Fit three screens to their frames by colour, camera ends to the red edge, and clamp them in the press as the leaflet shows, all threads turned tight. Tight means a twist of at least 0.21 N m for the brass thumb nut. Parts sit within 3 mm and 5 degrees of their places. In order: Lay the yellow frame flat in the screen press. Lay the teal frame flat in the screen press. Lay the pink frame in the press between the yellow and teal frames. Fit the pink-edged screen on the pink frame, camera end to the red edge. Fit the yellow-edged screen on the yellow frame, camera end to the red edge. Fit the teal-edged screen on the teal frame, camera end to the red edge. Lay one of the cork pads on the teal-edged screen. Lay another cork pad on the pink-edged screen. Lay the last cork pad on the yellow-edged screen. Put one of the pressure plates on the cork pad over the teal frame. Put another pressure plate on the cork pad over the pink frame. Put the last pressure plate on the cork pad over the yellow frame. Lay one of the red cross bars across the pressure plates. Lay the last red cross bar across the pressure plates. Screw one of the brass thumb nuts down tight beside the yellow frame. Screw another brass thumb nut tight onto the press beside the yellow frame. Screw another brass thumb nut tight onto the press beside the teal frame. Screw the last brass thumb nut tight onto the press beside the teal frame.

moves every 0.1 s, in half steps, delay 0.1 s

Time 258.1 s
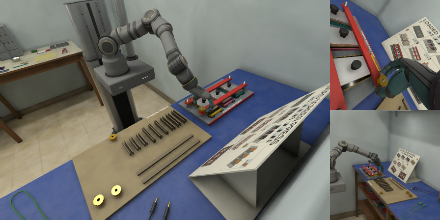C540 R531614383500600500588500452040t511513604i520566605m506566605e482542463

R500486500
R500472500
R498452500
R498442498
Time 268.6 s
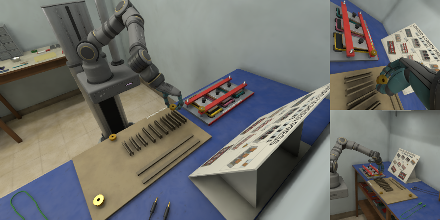C540 R503602379500600499596500473022t513521604i520554605m505555605e455529454

R575488611500466500500
R567498601500470500500
R554516582500476500500
R534532553502484500500
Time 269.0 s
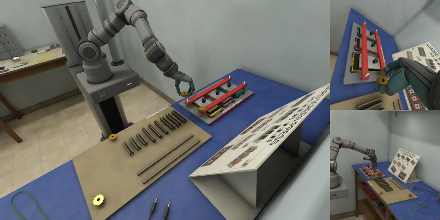C540 R515601397500600499600500491022t513521604i520554605m505555605e454528462

R519534527
R506526508t501511497i500496499m500494498
R500516500t501509498i500498499m500495498
R498508498
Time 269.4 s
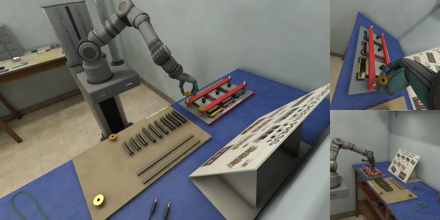C540 R518607401500600500600500494022t513521604i520554605m505555605e455531462

Rt500509498
Ri499497500
R498500498
hold
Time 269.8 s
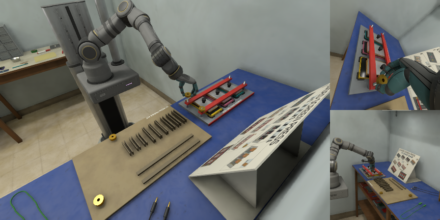C540 R518607401500600500600500494022t513521604i520555605m505556605e455531462

hold
hold
hold
R498498496
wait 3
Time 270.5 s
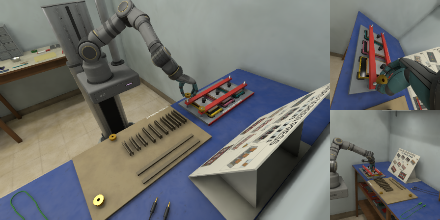C540 R518607401500600500600500494022t513521604i520555605m505556605e455531462

hold
R500502498
R500508498
R500512498
R500512498
R500512498
